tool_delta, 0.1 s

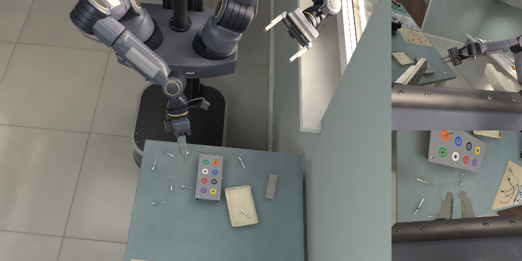R -15 1298 704, 12 82 -57, 21 -58 -79, 14. L 280 1078 962, -74 7 -67, -63 -41 66, 110. Camera 1396, 2 86 51, 100 -2 0

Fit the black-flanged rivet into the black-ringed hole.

R481491501502490469500 L500500500500500500500
